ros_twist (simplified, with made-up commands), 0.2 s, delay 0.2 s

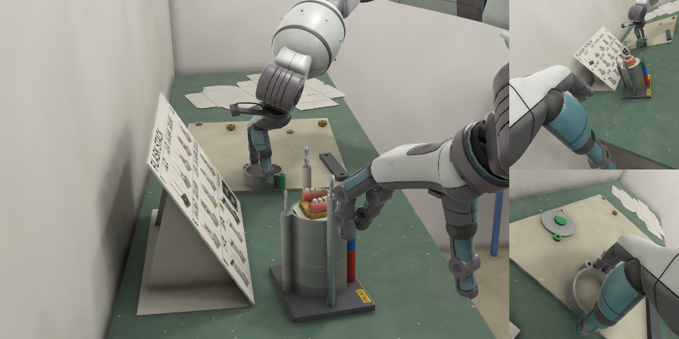R 673 -334 40, -1 0 -100, 16 -99 -1, 104, tips 22 -3 154, 30 121 156, 6 120 154. L 552 501 261, 3 -23 -97, -66 73 -19, 119, tips 22 14 152, 30 -130 154, 6 -130 154. Base. Camera 734 1163 620, -3 -93 -36, -100 4 -4

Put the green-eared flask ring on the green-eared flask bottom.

right_twist: {linear: {x: 0.000, y: 0.000, z: 0.000}, angular: {x: 0.00, y: 0.00, z: 0.00}}
right_gripper: {position: 0.102}
right_thumb: {thumb_x: 0.000, thumb_y: 0.000, thumb_z: 0.000}
right_index: {index_x: -0.002, index_y: -0.008, index_z: -0.004}
right_middle: {middle_x: 0.000, middle_y: 0.000, middle_z: 0.000}
left_twist: {linear: {x: 0.000, y: 0.000, z: 0.000}, angular: {x: 0.00, y: 0.00, z: 0.00}}
left_gripper: {position: 0.119}
left_thumb: {thumb_x: 0.000, thumb_y: 0.000, thumb_z: 0.000}
left_index: {index_x: 0.000, index_y: 0.000, index_z: 0.000}
left_middle: {middle_x: 0.000, middle_y: 0.000, middle_z: 0.000}
cmd_vel: {linear: {x: 0.000, y: 0.000}, angular: {z: 0.00}}
